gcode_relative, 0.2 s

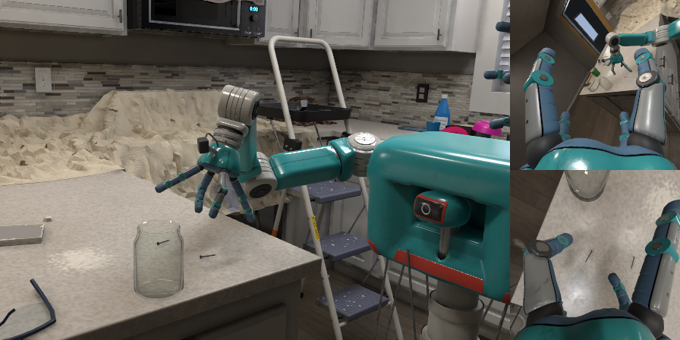R 605 -211 96, 40 8 -91, -26 -94 -20, 75, tips 0 -48 123, 96 0 109, 0 40 120, -96 0 108. L 336 185 367, 58 -81 -7, -81 -59 2, 126, tips 0 73 123, 73 0 123, 0 -73 123, -73 0 123. Camera 1111 541 372, -62 -75 -21, -77 63 4

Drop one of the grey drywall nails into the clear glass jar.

T1 G91 G1 X-1.5 Y2.1 Z-5.4 A-1.7 B4.0 C2.1 S56.6
T1 M100 (thumb) 0.0 5.0 -2.0
T1 M100 (middle) 0.0 -7.9 -4.6
